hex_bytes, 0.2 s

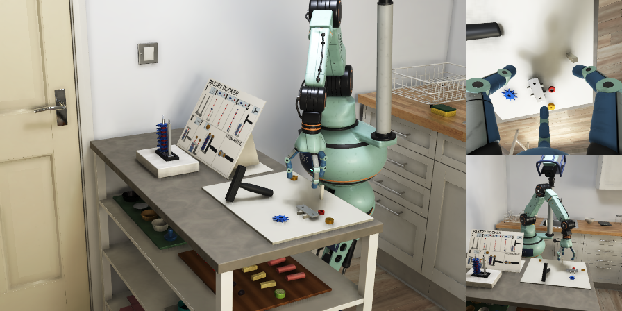R 242 753 1935, 0 100 1, 95 1 -31, 101, tips 0 -58 147, 51 30 147, -50 29 146. Base. Camera 1717, 0 33 94, 100 -1 0

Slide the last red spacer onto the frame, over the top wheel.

724A3687F81B80D7224A3800800800800800800800800800800800800
